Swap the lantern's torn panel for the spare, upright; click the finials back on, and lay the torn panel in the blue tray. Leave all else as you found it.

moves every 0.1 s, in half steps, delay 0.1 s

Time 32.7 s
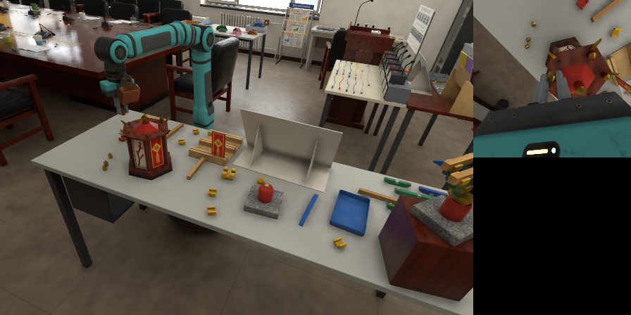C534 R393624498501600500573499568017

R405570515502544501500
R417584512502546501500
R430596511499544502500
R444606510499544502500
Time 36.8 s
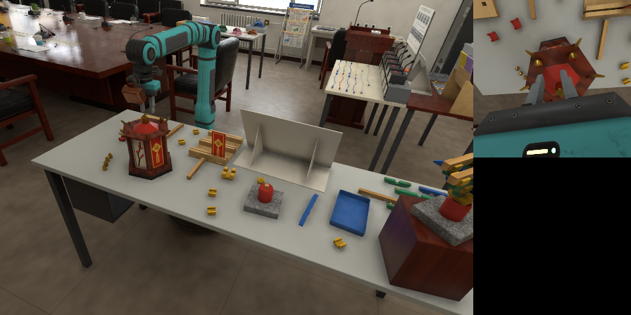C534 R419626509499600500597501476032

R543506508
hold
hold
hold
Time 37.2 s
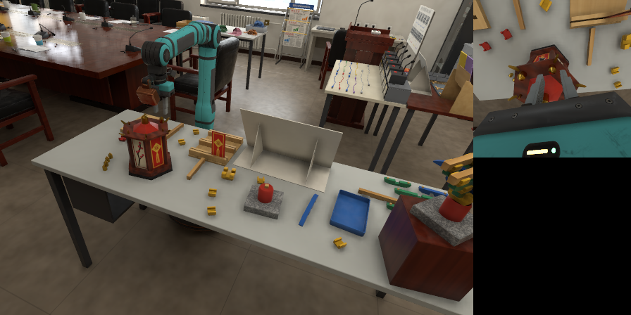C534 R430627510500600500597500475032

hold
hold
R502520501
R502540499
R500552500
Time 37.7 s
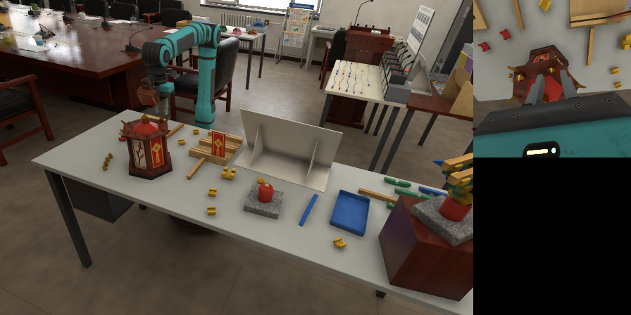C534 R430629510500600500597500475032

R501544502
R501526502
hold
R501500502
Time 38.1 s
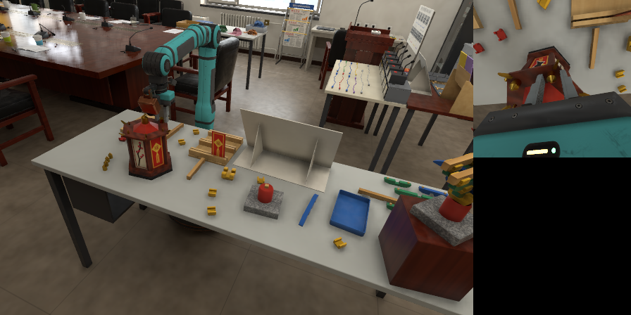C534 R430636510500600500597500475032

hold
R501498502500500500468
R501498502
hold
hold
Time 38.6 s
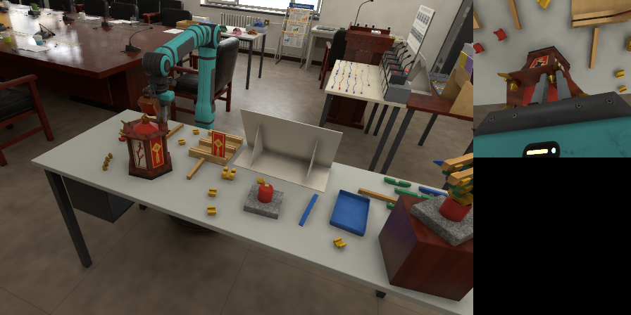C534 R430636510500600500597500475017

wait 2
R497498505500516500500
R496498507500532500500
R493496510500544500500
R493494509501546502500
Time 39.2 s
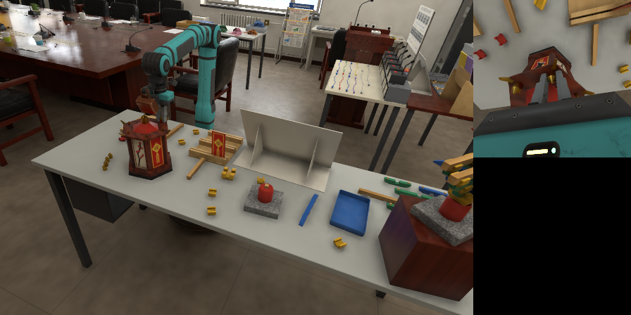C534 R429636511501600500593499464017

R494492507501546502500
R499488503501546502500
R505488497500546500500
R510486493500542500500
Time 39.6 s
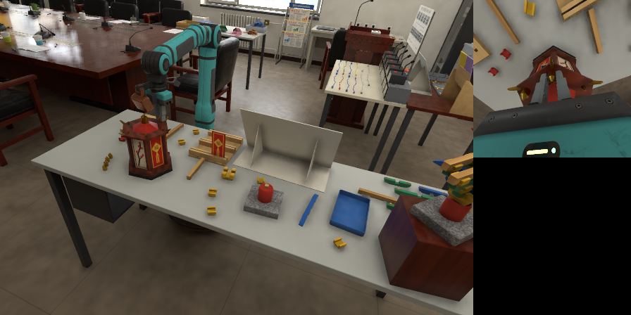C534 R429635511500600500580500439017

R509490495500530500500
R506494497
hold
hold
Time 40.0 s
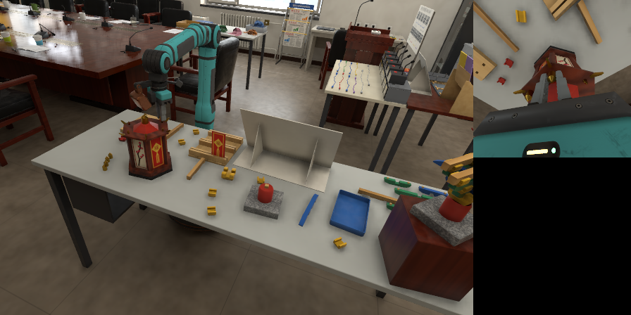C534 R430634510500600500568500427017

R497478503500498500500
R490460505500494500500
R462454511500488500500
R430462519500480500500
R398478526500476500500
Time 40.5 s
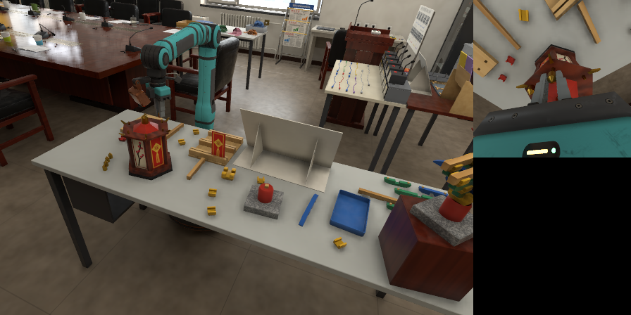C534 R428629511500600500571500429017

R380490530500472500500
R374502532498470501500
R373510533500468503500
R376524533500468503500
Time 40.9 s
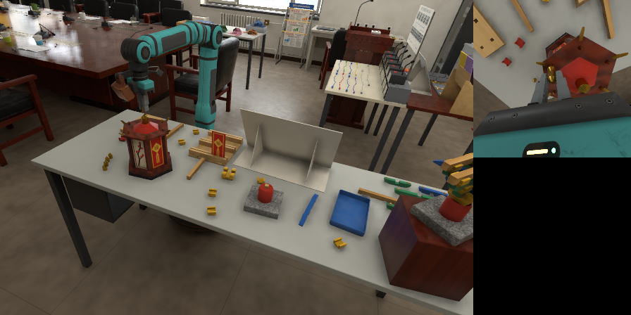C534 R408627515501600500581499441017

R382540532501470502500
R393564528501470502500
R409584525501470502500
R427602519501468502500
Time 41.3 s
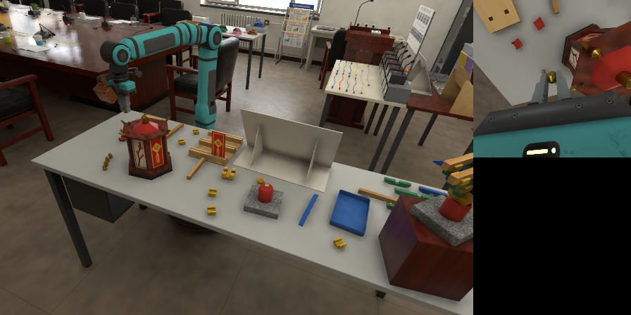C534 R388633520501600500590499457017

R446614516501468502500
R464622511499470503500
R478626509499470502500
R487628505498470500500
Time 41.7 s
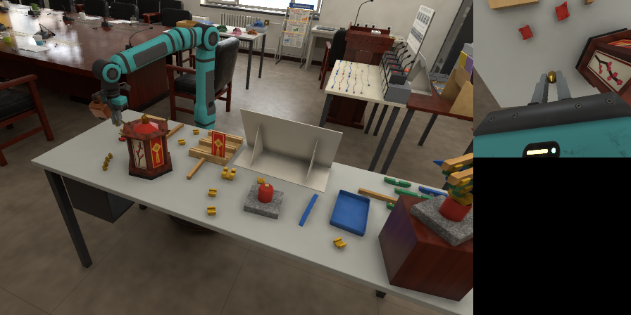C534 R376652523501600500597500475017

R495624503500470500500
R500612502500478500500
R502590502500486502500
R502562502
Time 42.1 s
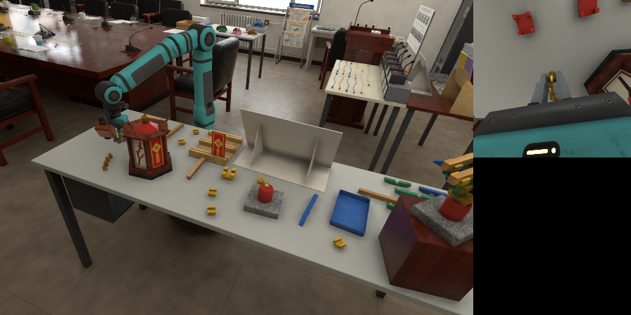C534 R374675523501600500600499493017

R502540502
R502518502
hold
hold
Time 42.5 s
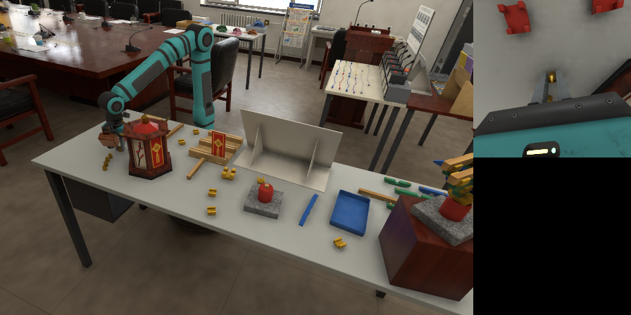C534 R374684523500600500600500495017

hold
R502500502500500500515
hold
hold
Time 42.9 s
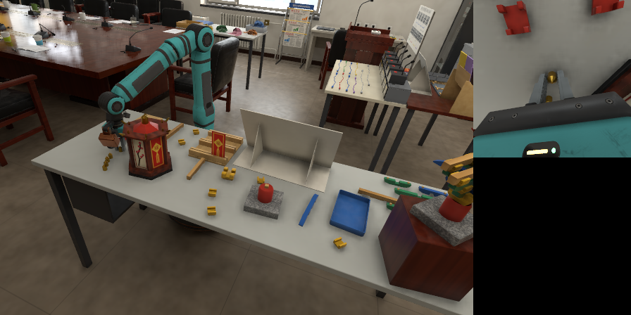C534 R375684523500600500600500495031

hold
R502492502
R502470500
R502442500500502500500
R502406502500504500500
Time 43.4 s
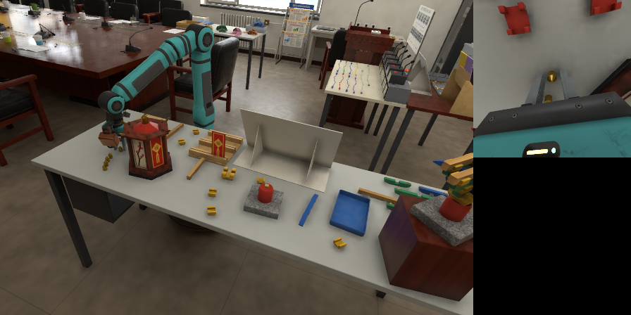C534 R375682523500600500600500495032

R502382502500506500500
R506366502498508500500
R510362499500508500500
R520364496500510500500
